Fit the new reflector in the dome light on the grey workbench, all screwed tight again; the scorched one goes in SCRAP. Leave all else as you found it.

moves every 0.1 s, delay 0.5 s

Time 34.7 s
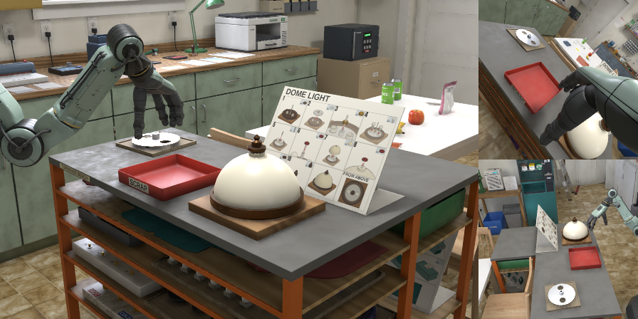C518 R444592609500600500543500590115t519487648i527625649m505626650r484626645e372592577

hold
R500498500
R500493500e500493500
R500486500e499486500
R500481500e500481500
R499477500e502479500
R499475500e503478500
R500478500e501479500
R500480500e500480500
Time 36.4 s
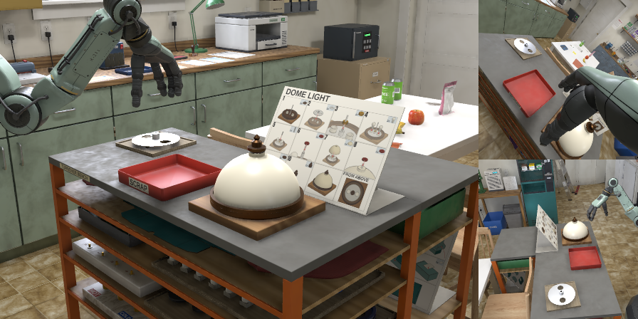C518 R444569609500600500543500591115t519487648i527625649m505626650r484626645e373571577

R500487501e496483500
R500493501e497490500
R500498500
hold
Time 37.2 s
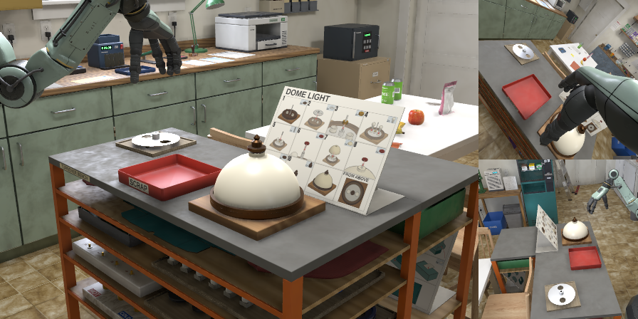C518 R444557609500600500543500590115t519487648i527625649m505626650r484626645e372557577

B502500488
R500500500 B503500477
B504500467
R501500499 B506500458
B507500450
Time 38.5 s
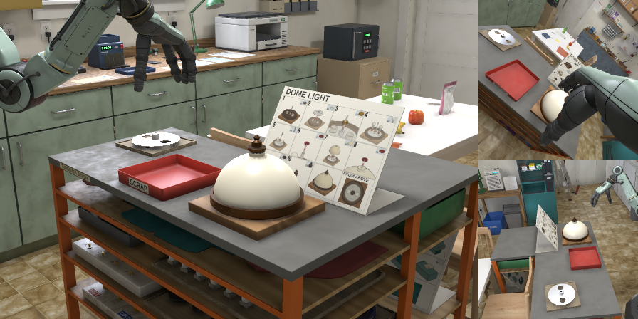C518 R455557576500600500564500577115t519487648i527625649m505626650r484626645e378557562

B505500468
B503500478
R500500502 B501500490
B504500494
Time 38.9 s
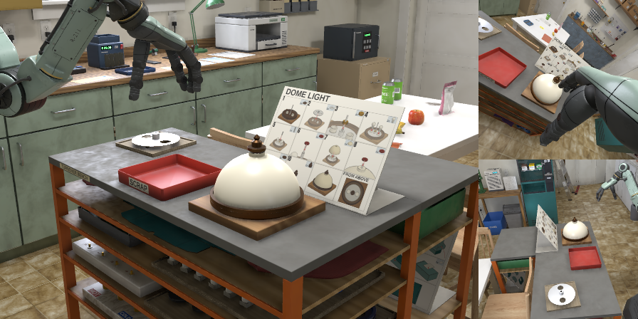C518 R458557552500600500577500564115t519487648i527625649m505626650r484626645e379557553

B515500485
B528499470
B539498458
R506502501 B545498451
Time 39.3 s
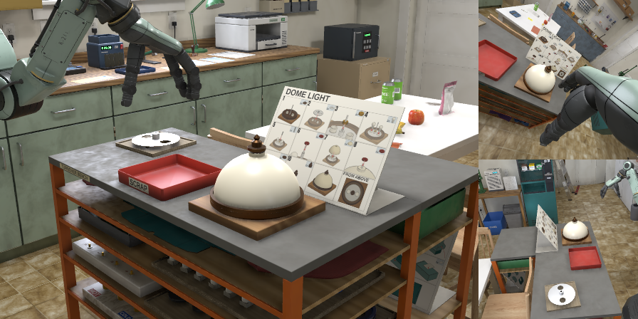C518 R458557540500600500582500557115t519487648i527625649m505626650r484626645e380557549

R503501500 B548498449
B546498451
B539498457
B529499468
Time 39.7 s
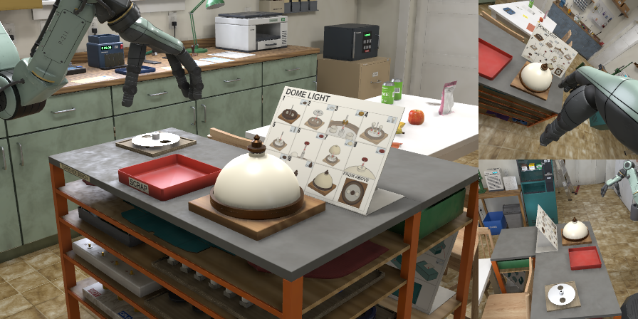C518 R462556536501600500586499551115t519487648i527625649m505626650r484626645e387557550

B516499484
R498499501
hold
hold
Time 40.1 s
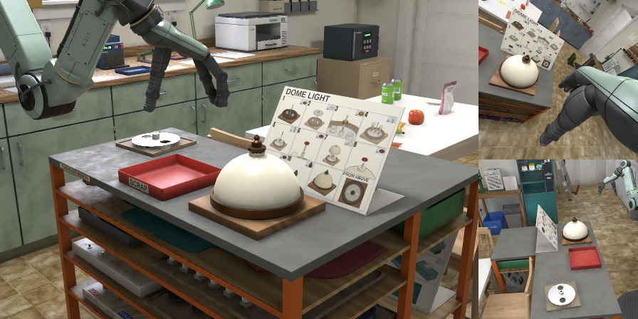C518 R476557522500600500593500536115t519487648i527625649m505626650r484626645e402557549

hold
hold
hold
hold
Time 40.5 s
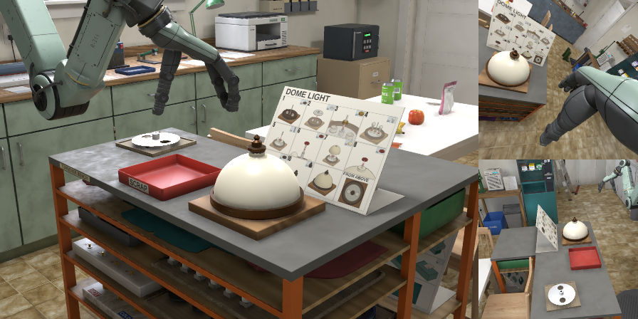C518 R478557520500600500594500534115t519487648i527625649m505626650r484626645e404557548

hold
hold
Ri499500500m500492500r500498500
Ri496500500m500469494r500477500
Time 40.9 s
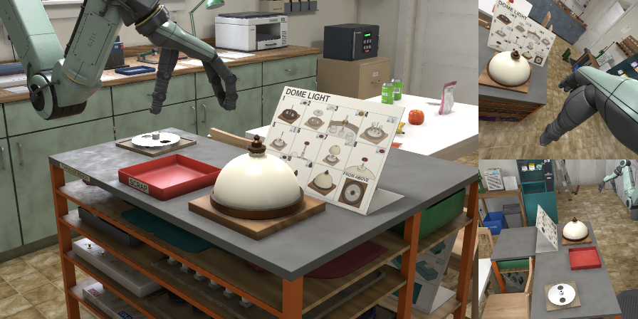C518 R478557520500600500594500534115t519487648i527625649m505626650r484626645e404557549

Ri494500499m501440472r501439484
Ri494500499m502438446r502426449
Rr502449438
Rr502482451
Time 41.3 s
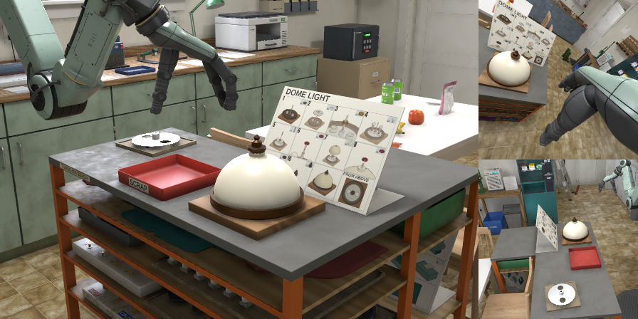C518 R477556520500600500594500534115t519487648i527625649m505624650r484626645e404557548

Rm501497492r501498483
Rm501499493r501500494
hold
hold
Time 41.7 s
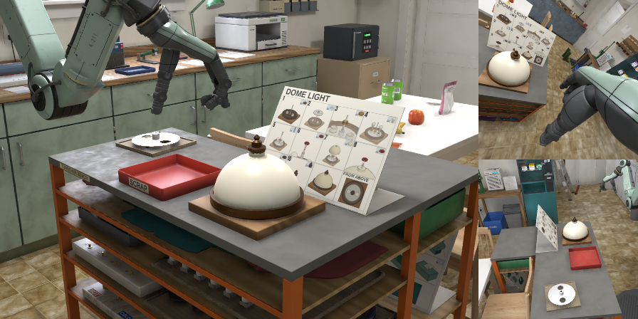C518 R477557520500600500594500534084t519487647i520625648m507555602r486549601e404557548

hold
R505504513500507500500t500502501i499491502
R510509525500515500500t500506501i499488502
R512511531500518500500t500509501i500486501
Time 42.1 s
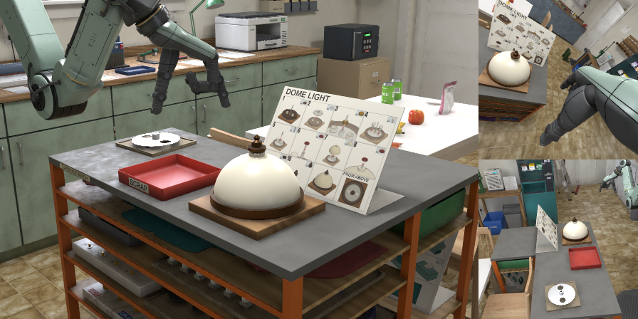C518 R478557520500600500594500534083t519487647i520625648m508553592r487548582e404557548

R512511532500518500500t500511501i500488500
R512511532499518500500t500509501i500489500
R512511531499518499500t500506499i500489500
R512511530500518499500t500505498i500489500
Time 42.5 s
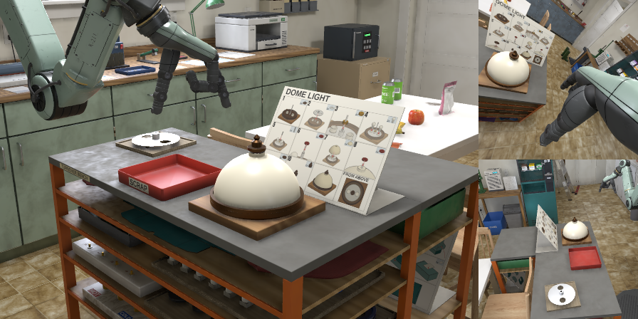C518 R479558524500600500596500526080t520488648i520620649m508552590r487548580e403560554

R512511531500518500500t500507499i500489500
R512511532500518500500t500509500i500489500
R512511531500518500500t500510500i500489500
R512511531500518500500t500511500i500495500
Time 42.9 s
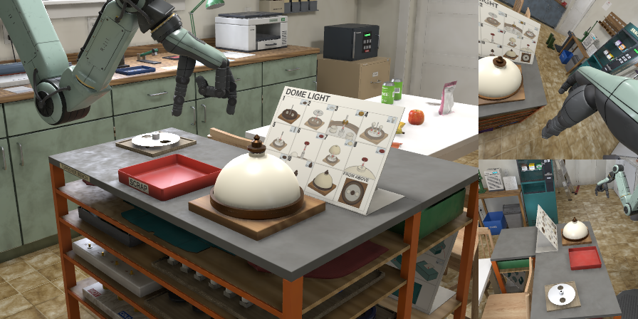C518 R485564540500600500600500494058t520501650i519603650m508552590r487548580e400565567

R512511531500518499500t500512500i500496500
R512511531500518499500t500511500
R512511531500518500500t500506500i500499500
R513511531500517500500t501510499i502487498m500500499r500500498
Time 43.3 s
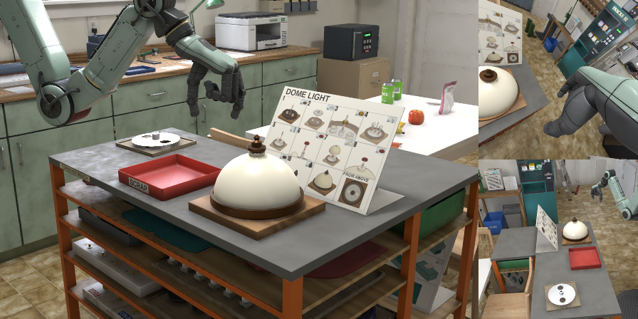C518 R490568552500600500595500470044t520508649i520591650m508552590r487548580e399567577

R513511531500517500500t500499500i500499500m499500500r499500500
R512511531500518500500t500502500
R512510531500518500500t500501501m500500501r500500501
R512511531500518500500
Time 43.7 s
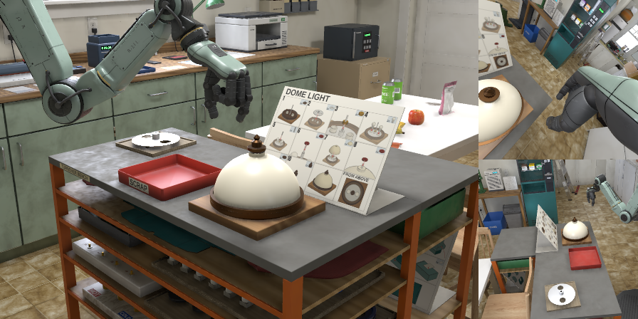C518 R496574567500600500581500441027t520523649i520586650m508552589r487548580e400568585

R512511530500518500500
R513511531500518500500t499501500
R512511529500517500500
R509515522500513500500
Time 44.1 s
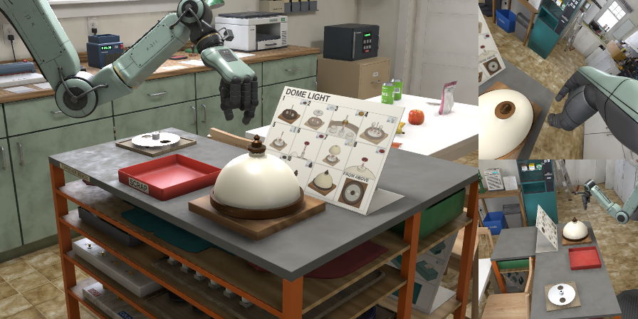C518 R501578579500600500564500423024t520525649i520583650m507552589r486548580e406565593

R505517513501508500500
R501511506
hold
hold
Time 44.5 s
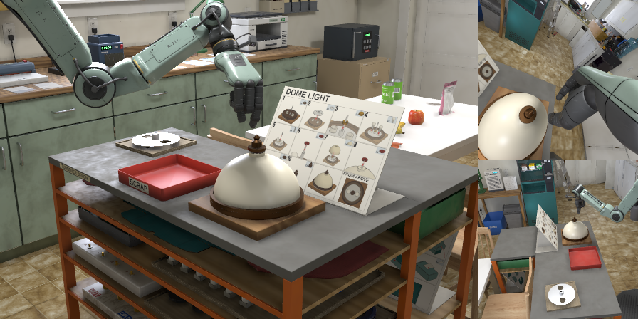C518 R507584595500600499537499407022t520528649i520584650m508552590r487548580e415559601

hold
hold
hold
hold
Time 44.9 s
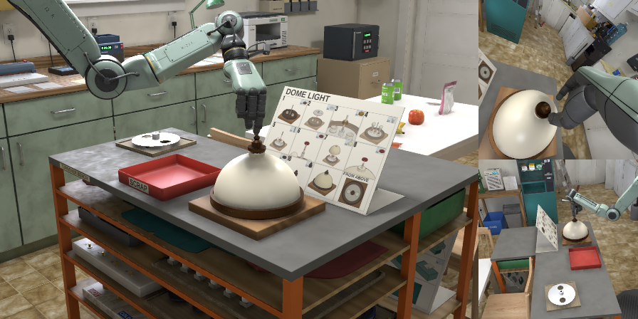C518 R508589598500600500530500405022t519528649i520584650m508552590r487548580e416558603

R504510500
R508520501
R507522501
R504518501500500500500
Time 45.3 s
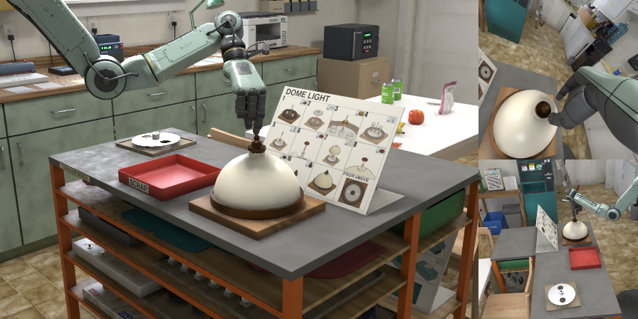C518 R508589598500600500530500405022t519528649i520584650m508552590r487548580e416558603

R501510500
hold
hold
R500500500t500503500i500499500
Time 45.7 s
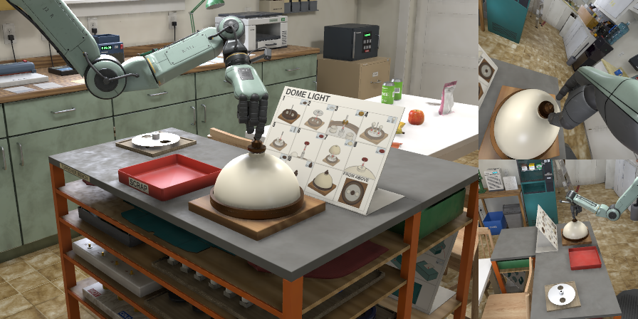C518 R511595599500600500530500405022t519528649i520584650m508552590r487548580e417558603

Rt500507500i500495500
Rt500510500i501492500
Rt500506500i501489500
Rt500502499i500499500
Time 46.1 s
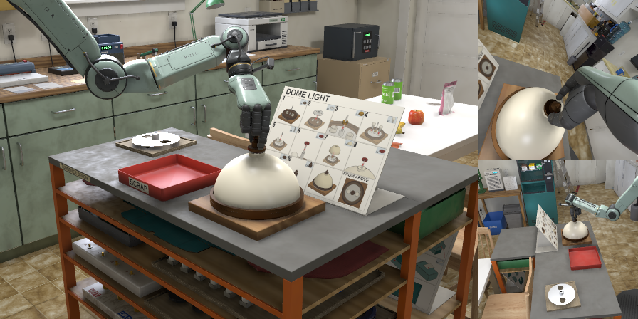C518 R511598599500600500530500405022t519528649i520584650m508552590r487548580e417558603

Rt501508497i500496498m500500498r500500498
Rt502516495i502489496m500499496r500500496
Rt502521493i503483494
Rt502520494m500500496r500500496
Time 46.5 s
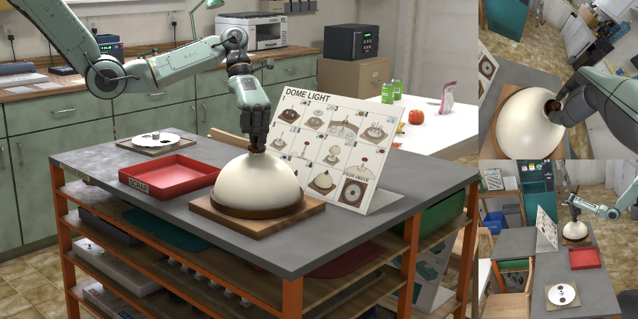C518 R511598599500600500530500405013t519534649i521579650m508552590r487548580e417558603

Rt502521494i502483495m500500496r500500497
Rm500500496r500500497
Rm500500496r500500497
Rt503521494m500500496r500501497
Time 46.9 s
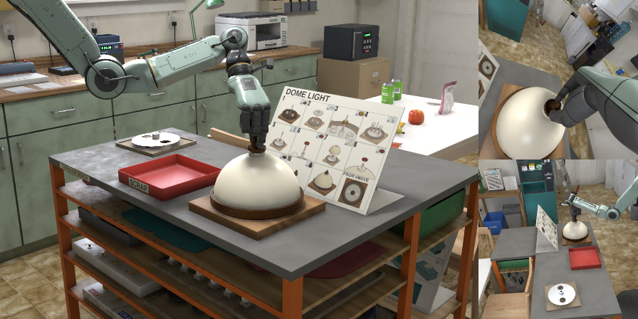C518 R511598599500600500530500405009t519535648i521575649m508552587r487548577e416558603

R500499499500497500500
R500500499500483500500m500500496r500501497
R501500499500467500500
R501499499500461500500
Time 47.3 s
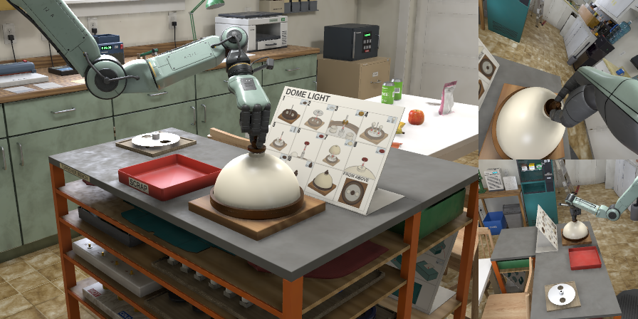C518 R511598599500600500530500405008t519536648i521574649m508552582r487548573e417558603

R501499499500462499500m500502498r500501498
R501500499500463499500
R501500499501464499500
R501499500501465499500r500501499
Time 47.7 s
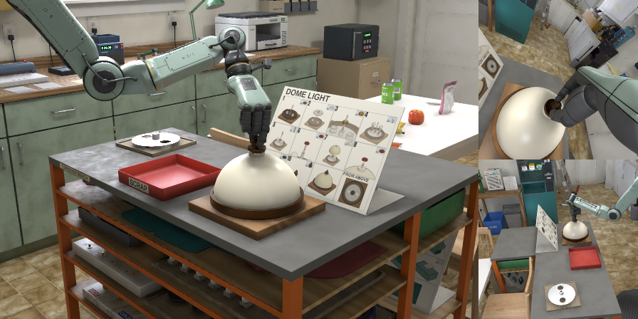C518 R511598599499600500554500416008t520536648i521575649m508552577r487550569e411562600

R501499500501466499500
R501500500501467500500
R501500500500467500500
R500499500501467499500
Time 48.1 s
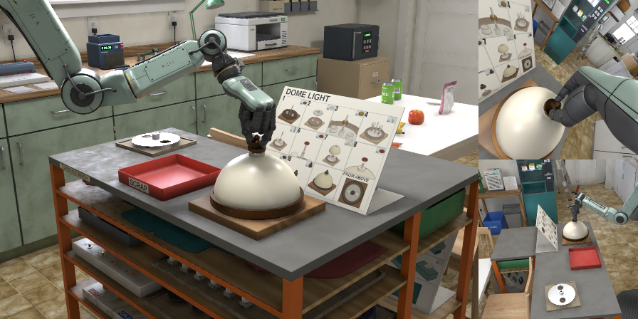C518 R511598599499600499588500452009t521536648i521575649m508554576r487550568e401567594

R500499500501466500500
R500500500501466500500
R501500500501465500500t500520494i503482494
R500499500501464500500
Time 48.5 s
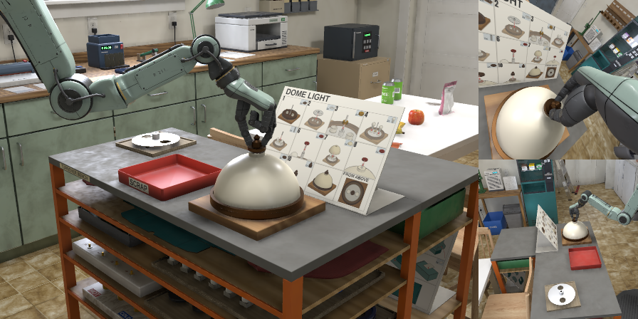C518 R511598599499600499600501502009t521536648i521575649m508554575r487551567e400567589

R500500501500464501500
R500500501500462501500
R500499500501459501500
R500499500501459501500
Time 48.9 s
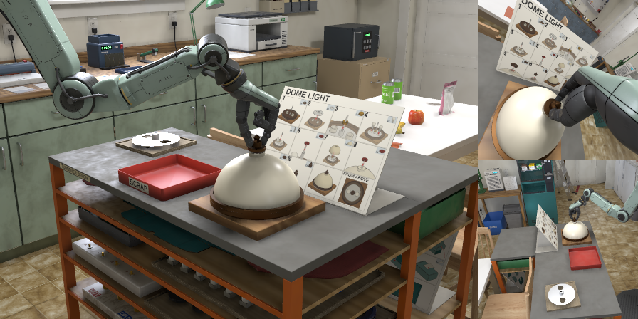C518 R511598599500600499582500558009t521537648i521575650m508554575r487551567e407564584

R500500500500460501500
R499499501500461500500
R499499501500464500500
R499499500500467501500
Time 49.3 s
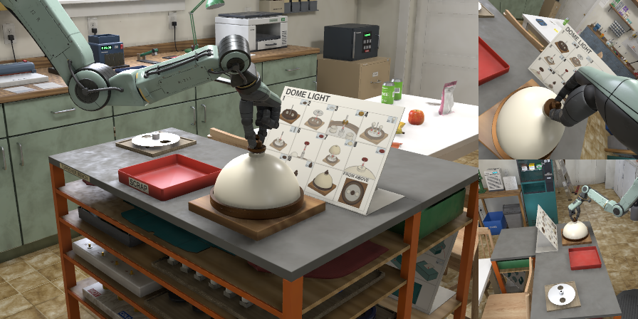C518 R511598599500600499543500590009t520537648i521575650m508554575r487551567e421556580

R499499500499474501500t500511497i501490497
R499499500499487501500t500501500i500499500
R499499500t500499500i500501500
hold
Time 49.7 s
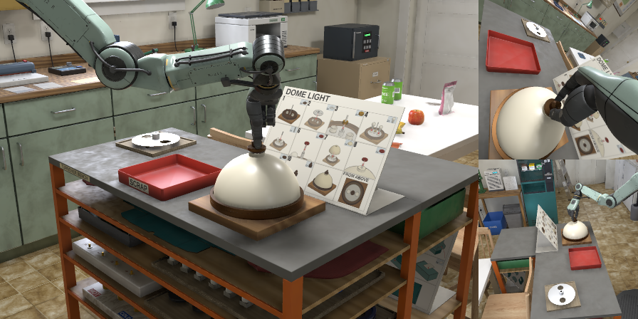C518 R511598599501600500477500597009t520537648i521575650m508554575r487551567e437542579

Rt501500500i500501500
Rt501500500
Rt501496500i499504500
Rt501492500i499507500m500499506r500498506
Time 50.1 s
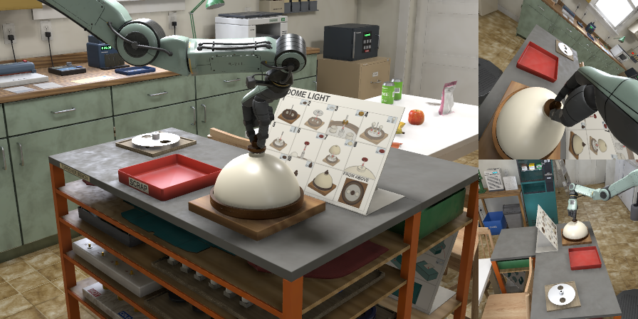C518 R511598599500600500454500589011t519535649i521577650m508554575r487551567e445534581

Rt500492500i499507500m500499505
Rt500496500i500504500m500500507r500499506
Ri500501500m500501505r500499507
Rm499501505r500499506
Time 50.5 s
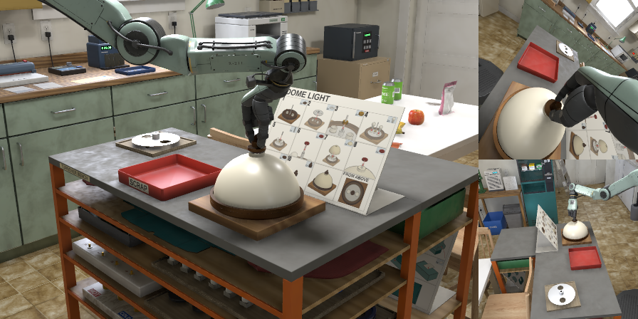C518 R511598599500600500454500589013t519534649i521578650m508554575r487551567e444534581

Rr500499505
Rm500500503
hold
Rm500500502r500500501
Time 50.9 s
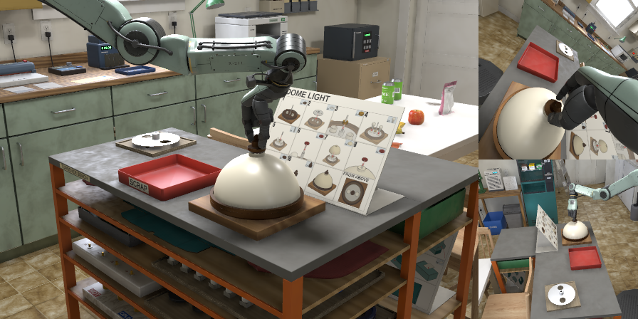C518 R511598599500600500454500589023t520527649i520585650m508553583r487549574e444534581

Rm500500502
R500500500500507500500
R501500501500520499500m500499502
R500501501500529499500
R499501500501534500500t500498500i500502500
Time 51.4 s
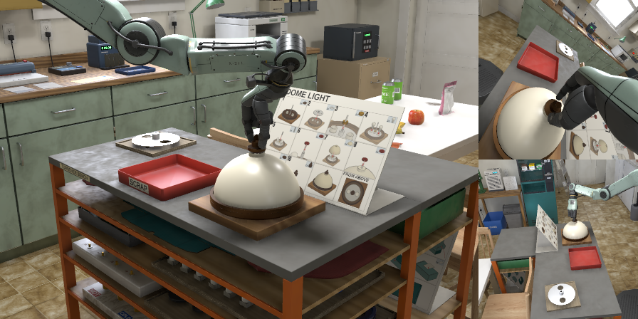C518 R511598599500600500454500589023t520527649i520585650m508554587r487548579e444534581

R499500500501537500500
R500501500500539500500
R500501501500540499500
R500501500500540499500
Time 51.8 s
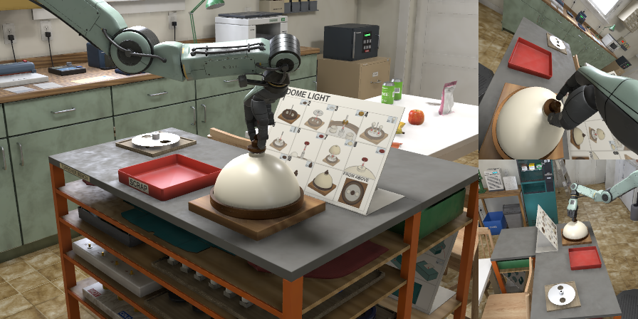C518 R511598599500600499479501598023t520527649i520585650m508553589r487548580e437542580

R500500500500539499500
R500500500500538499500
R500500500500536500500
R500500501500535500500
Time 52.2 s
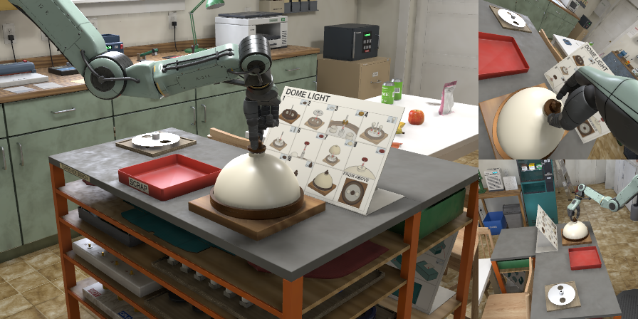C518 R511598599500600500545500589025t520525649i520587650m508553589r487548580e421556580

R500501500499534499500
R500501500499533499500
R500500501499533500500
R500500501499533500500
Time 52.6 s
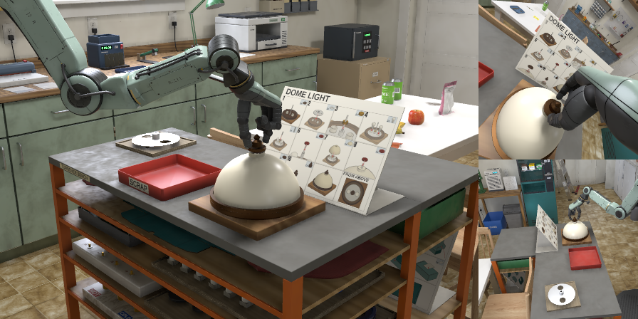C518 R511598599499600501587500550025t520525649i520587650m508553589r487548580e407564584

R500501500499533500500
R500501500499533500500
R500500500499533500500t500502500
R500500500499534500500t500503500i500498500
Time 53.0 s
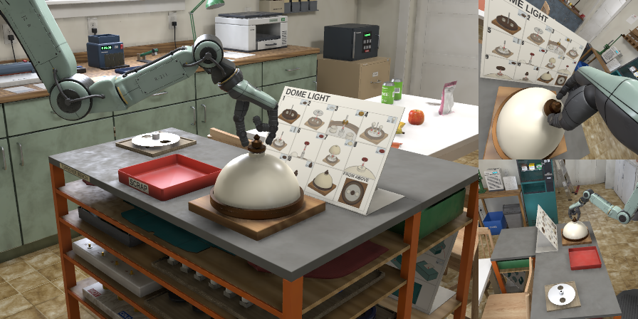C518 R511598599500600501600500500025t520525649i520587650m508553589r487548580e400567589

R500500501499536501500t500507499i500494499m500500498r500500498
R500500501499537501500t500502500i500498500m500500501r499500500
R500500501499538501500t500504500i500497500m500500501r500500501
R500500500499539501500t499506500i500495500r500500501
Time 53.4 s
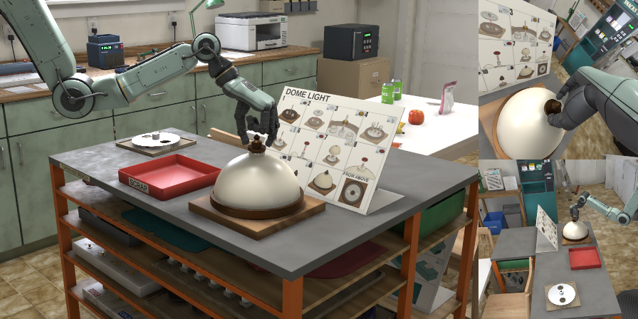C518 R511598599501600501587500451025t520526649i520587650m508553589r487548580e401567594

R500499500499527501500t500509500i501491500
R500499501499510501500t500503500i501492500
Rt501502499i500499499m500500499r500500499
R500500499500499501500t501506498i500496498m500500496r500500497
